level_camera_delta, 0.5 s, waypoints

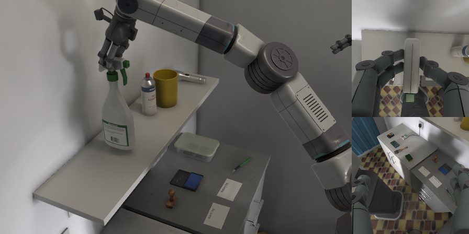R 579 498 1139, -72 60 -36, -45 1 89, 126, tips 0 -75 146, 12 74 147, -12 74 147. L -183 434 958, -35 92 17, 43 0 90, 16, tips 0 19 145, 12 -14 146, -12 -14 146. Camera 753, 0 54 84, 100 1 0

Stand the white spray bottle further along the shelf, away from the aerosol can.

R501500499500500500500 L501498499500501500486t500473486i500521490m500521490
